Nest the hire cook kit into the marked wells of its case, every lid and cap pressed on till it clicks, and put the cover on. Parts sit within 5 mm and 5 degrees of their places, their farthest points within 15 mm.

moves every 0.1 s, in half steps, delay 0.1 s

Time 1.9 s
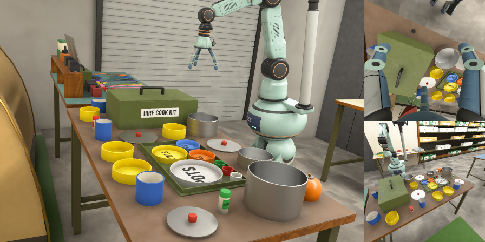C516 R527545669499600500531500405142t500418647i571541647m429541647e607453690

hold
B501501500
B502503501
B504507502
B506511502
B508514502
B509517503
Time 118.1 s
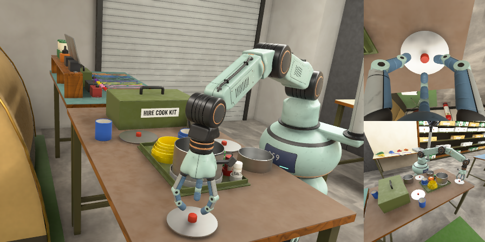C516 R519608432499600500480499402047t500464647i525514647m474515647e570518498

Rt500508497i488493495m512493495
R500502500t500505500i499500500m501500500
R500518498t500510497i490494496m510494496
R498534498t500518493i482490490m519489490
R498536498t500499501i505503502m495503502
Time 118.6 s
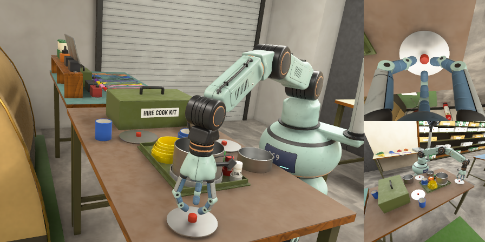C516 R519611432499600499480499402017t500479643i512507641m487507642e570521497

R500532500i512507505m488507505
R500516500
R500506500
hold
hold
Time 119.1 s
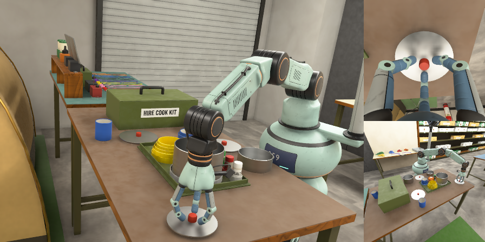C516 R519616432499600499480499402040t500472647i524514646m476514647e570524497

Rt500506500i495497500m505497500
Rt500512500i490494500m510494500
Rt500512500i490494500m511494500
Rt500511500i490494500m510494500
Rt500502498i497498498m504498497
Rt500507495i490494493m510494493
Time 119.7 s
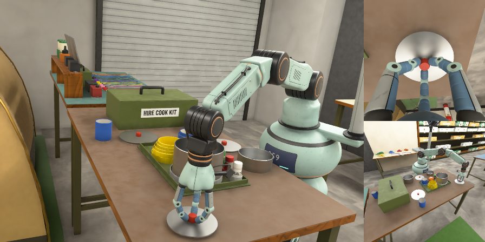C516 R519615432499600499480499402020t500483648i516509648m484509648e570523497

Rt500513491i484490488m517490488
Ri483491490
R500496500i484492491
R500486500
R502474502
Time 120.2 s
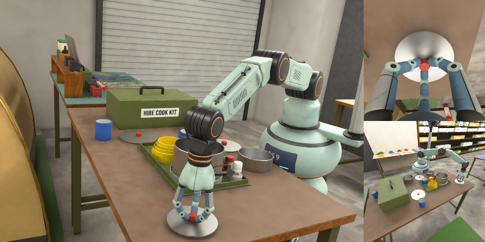C516 R519615432499600499480499402018t500483645i515508645m486509646e570523497

R509460505500504500500t500512494
R520450511500508500500
R543454525500514500500
R565460536500522500500
R580466544500526500500
